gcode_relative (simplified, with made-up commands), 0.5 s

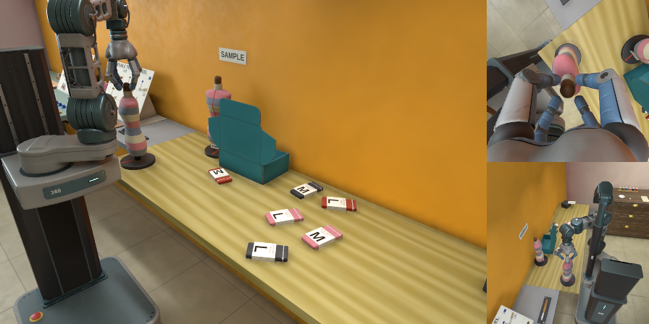R -58 338 322, 0 0 -100, 97 25 0, 44, tips 0 -31 157, 31 0 157, 0 32 157, -32 0 157. Base. Camera 1216 -171 634, -69 58 -44, 65 76 -1

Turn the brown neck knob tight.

G91 G1 X0.2 Y0.0 Z-0.1 A0.0 B0.0 C55.9 S43.8
